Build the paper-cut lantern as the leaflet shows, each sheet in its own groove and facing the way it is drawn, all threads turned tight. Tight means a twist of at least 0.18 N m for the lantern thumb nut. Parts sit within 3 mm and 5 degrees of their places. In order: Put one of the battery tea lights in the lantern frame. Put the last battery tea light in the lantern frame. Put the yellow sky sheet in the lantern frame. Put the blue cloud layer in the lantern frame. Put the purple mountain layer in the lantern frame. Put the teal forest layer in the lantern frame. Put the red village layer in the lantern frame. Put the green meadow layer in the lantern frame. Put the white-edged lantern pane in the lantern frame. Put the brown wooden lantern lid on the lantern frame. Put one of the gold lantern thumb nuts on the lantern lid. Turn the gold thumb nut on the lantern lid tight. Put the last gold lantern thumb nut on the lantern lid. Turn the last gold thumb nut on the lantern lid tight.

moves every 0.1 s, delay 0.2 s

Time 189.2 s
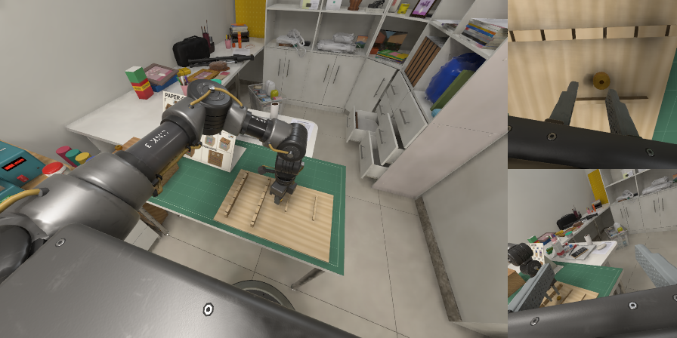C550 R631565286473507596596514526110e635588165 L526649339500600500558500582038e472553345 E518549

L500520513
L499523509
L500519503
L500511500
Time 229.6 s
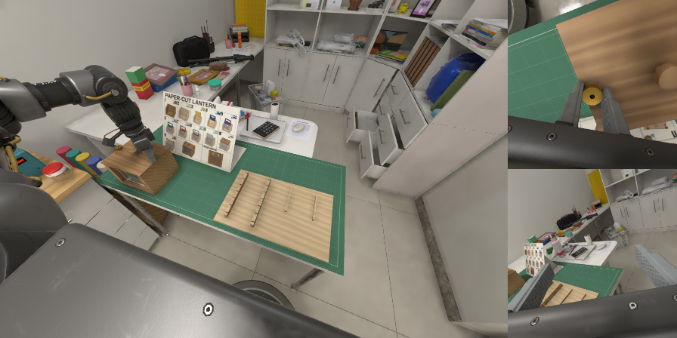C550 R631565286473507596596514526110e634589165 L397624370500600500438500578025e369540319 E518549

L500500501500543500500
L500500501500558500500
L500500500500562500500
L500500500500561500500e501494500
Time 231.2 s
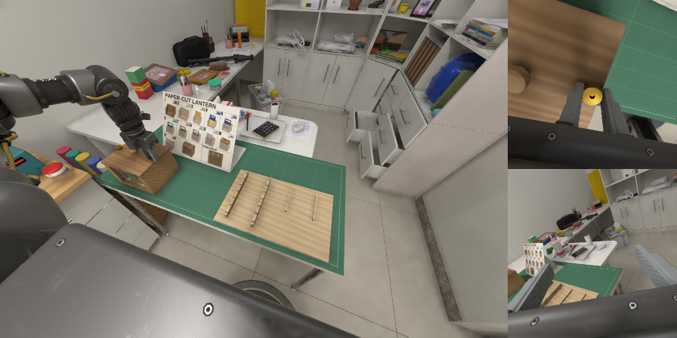C550 R631565286473507596596514526110e634589165 L397624371500600500592500462024e371536319 E518549

hold
hold
hold
L500500500500501500525
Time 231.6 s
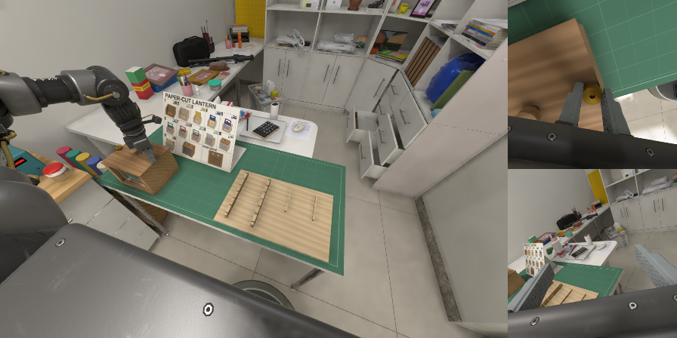C550 R631565286473507596596514526110e634589165 L397624371500600500559500419025e371535320 E518549

hold
hold
hold
hold
hold
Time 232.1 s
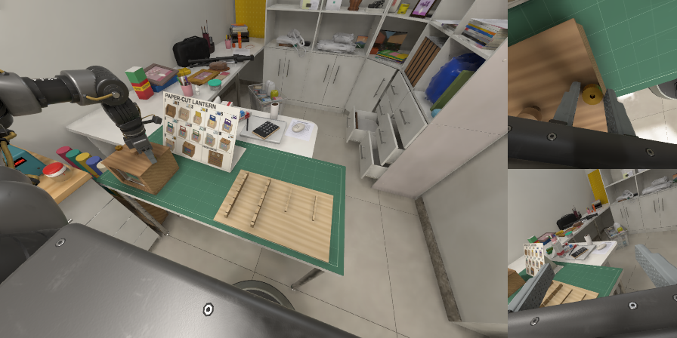C550 R631565286473507596596514526110e634589165 L397624371500600500558500419040e371535319 E518549

L500497500
L499482500
L500466500501500500500
L500456501505500501500e495483489
L500457502509500503500
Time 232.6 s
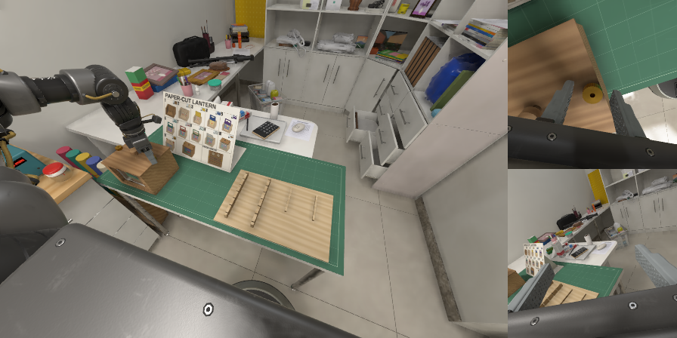C550 R631565286473507596596514526110e634589165 L397624371500600500558500419050e371535319 E518549

L498461503513500505500
L498463504517500507500
L497464505518500507500e488492481
L498465505518500507500e491487482
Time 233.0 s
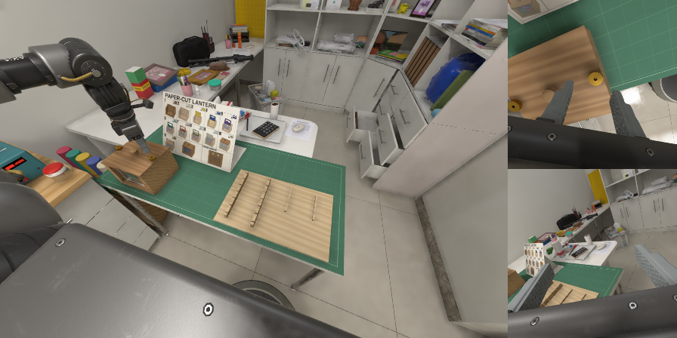C550 R631565286473507596596514526110e634589165 L397606371497599510558510419050e367530314 E518549

L499476503512500505500e495488488
hold
hold
hold
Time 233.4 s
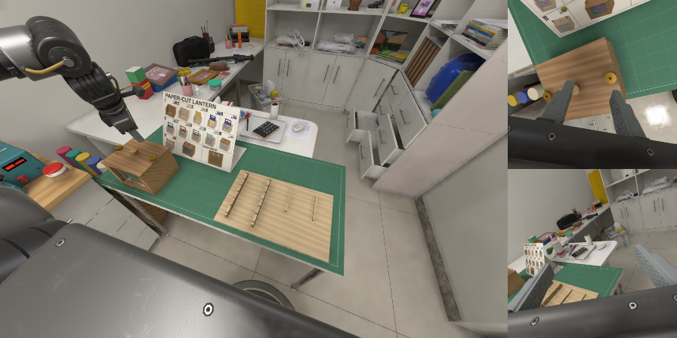C550 R631565286473507596596514526110e634589165 L396594373489594532556532424050e364526307 E518549

hold
hold
hold
L500499499
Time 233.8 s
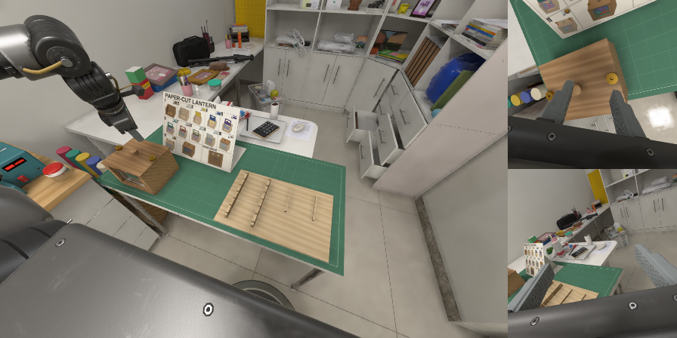C550 R631565286473508596596514526110e634589165 L396594373488594532556533424050e364526307 E518549

hold
hold
hold
hold
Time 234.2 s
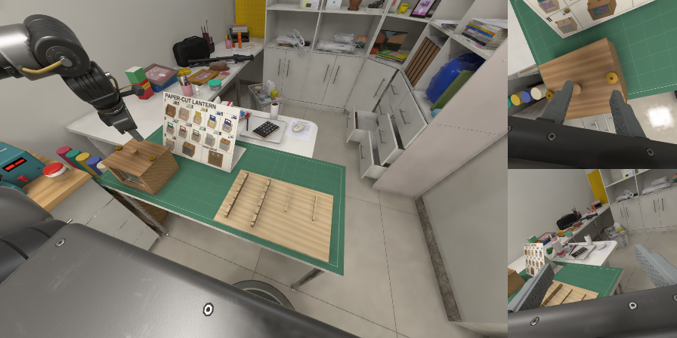C550 R631565286473508596596514526110e634589165 L396594373488594532556533424050e364526307 E518549

hold
hold
hold
hold
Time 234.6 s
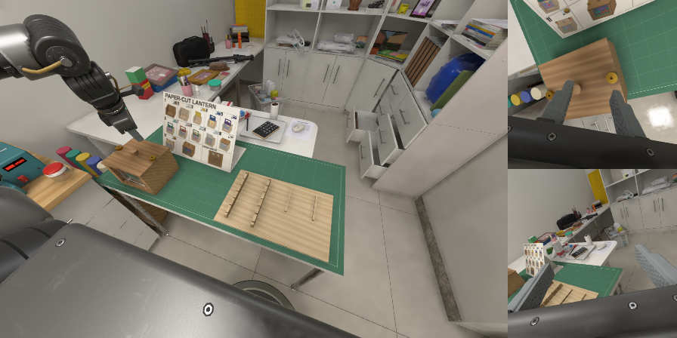C550 R631565286473507596596514526110e634589165 L396594373488594532556533424050e364526307 E518549

hold
hold
hold
hold
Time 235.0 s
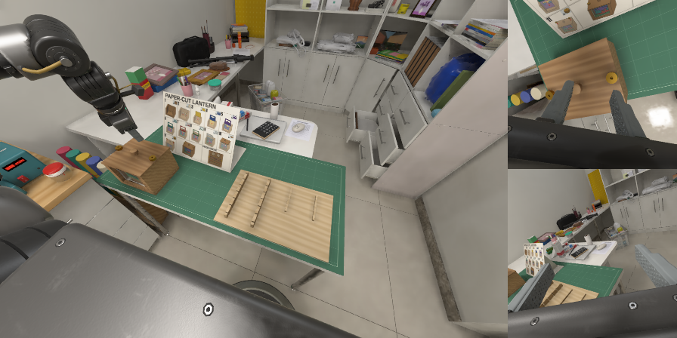C550 R631565286473507596596514526110e634589165 L396594373488594532556533424050e364526307 E518549

done
